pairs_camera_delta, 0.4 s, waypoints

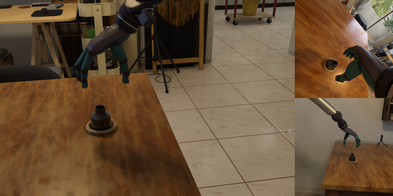R -102 -43 800, -1 88 48, -98 9 -17, 83, tips 15 -2 124, 21 96 126, 4 96 126, -12 96 121, -28 95 107. Camera 1227, -2 -91 -42

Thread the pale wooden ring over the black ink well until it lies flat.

position x=+21 y=-41 z=-14 rotation rx=-0.1 ry=+0.0 rz=-0.3 grip=+1 thumb thumb_x=+0 thumb_y=-1 thumb_z=+0 index index_x=+0 index_y=+0 index_z=+0 middle middle_x=+0 middle_y=-1 middle_z=+0 ring ring_x=+0 ring_y=+0 ring_z=+0 little little_x=+0 little_y=+2 little_z=+0
